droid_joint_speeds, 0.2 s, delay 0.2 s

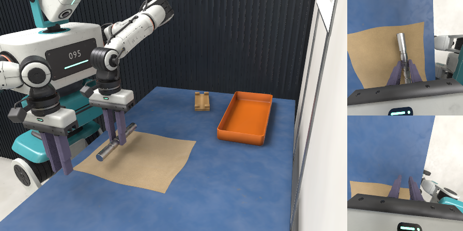R joints 126 63 -117 127 -74 86 -41, 352 -264 72, 0 0 -100, -98 -18 0, 26. L joints 115 1 -107 98 114 -72 10, 352 -60 45, 0 0 -100, -98 -18 0, 25. Torso joints 290. Base. Camera 939 -599 515, -50 73 -45, 84 54 -5

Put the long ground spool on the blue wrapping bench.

[0.00, 0.00, 0.00, 0.01, 0.00, 0.00, 0.00, 0.80, -0.10, -0.02, -0.07, 0.02, -0.13, 0.09, 0.01, 1.00, 0.000, 0.000, 0.000, 0.00]
